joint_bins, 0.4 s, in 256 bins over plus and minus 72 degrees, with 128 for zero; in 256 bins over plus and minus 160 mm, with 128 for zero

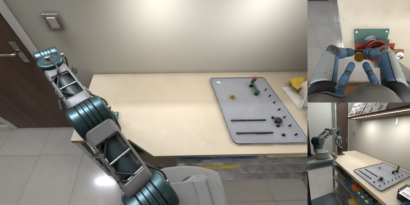R joints -92 53 56 34 5 90 172, 463 494 169, 0 0 -100, -73 -68 0, 39, tips 0 -29 157, 29 0 157, 0 29 157, -29 0 157. Torso joints 588. Base. Head -3 52. Camera 16 160 733, 62 -3 -78, -5 -100 0

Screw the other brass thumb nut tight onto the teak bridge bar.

130 133 114 135 120 134 113 55 128 127 128 130 128 129 128 130 129 126 128 129 128 128 128 128 128 128
